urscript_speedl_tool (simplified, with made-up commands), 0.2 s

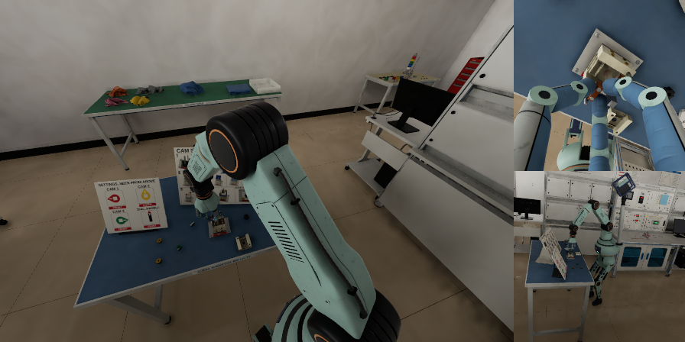R -194 644 412, 0 100 1, 94 0 33, 9, tips 0 -13 147, 11 6 146, -10 6 146. Base. Camera 748, 0 68 74, 100 0 0

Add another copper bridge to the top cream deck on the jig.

speedl(in_tool([-0.001, 0.000, 0.116, 0.00, 0.00, 0.00]), a=5)
rq_move(255)
set_thumb([0.000, 0.000, 0.000])
set_index([0.000, 0.000, 0.000])
set_middle([0.000, 0.000, 0.000])
set_base([0.000, 0.000, 0.00])
